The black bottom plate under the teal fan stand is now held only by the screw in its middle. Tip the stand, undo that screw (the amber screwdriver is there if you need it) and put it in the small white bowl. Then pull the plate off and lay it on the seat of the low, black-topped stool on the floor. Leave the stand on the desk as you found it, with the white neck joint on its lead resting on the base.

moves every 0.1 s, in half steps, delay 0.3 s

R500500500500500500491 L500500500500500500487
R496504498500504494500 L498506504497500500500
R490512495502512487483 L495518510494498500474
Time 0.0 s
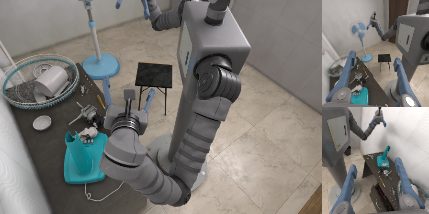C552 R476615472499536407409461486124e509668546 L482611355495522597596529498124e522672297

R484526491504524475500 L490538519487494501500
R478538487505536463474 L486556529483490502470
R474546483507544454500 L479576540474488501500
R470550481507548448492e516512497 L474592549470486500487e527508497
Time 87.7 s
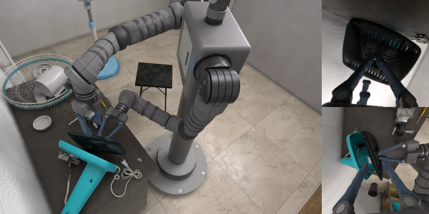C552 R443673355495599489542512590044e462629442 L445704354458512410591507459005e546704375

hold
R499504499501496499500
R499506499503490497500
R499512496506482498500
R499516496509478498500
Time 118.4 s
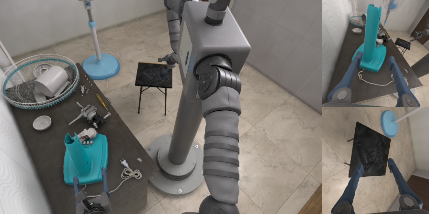C552 R520766557465580549474441576080e528643566 L445693316467541585593500537085e543636272

done
